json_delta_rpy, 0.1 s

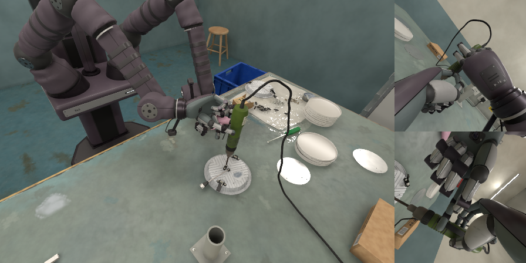R 786 148 213, 98 18 -4, -18 98 6, 28, tips 15 22 144, 24 65 139, 5 66 138, -9 33 71, -22 32 63. L 687 90 149, 46 -89 0, -89 -46 0, 0, tips 35 -89 106, 29 -118 140, 5 -31 67, -8 -29 61, -21 -30 57. Camera 1018 -223 596, -51 50 -70, 65 75 6

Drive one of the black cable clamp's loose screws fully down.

{"right": {"position": {"x": -0.1, "y": 0.4, "z": -1.4}, "grip": 0.12}}
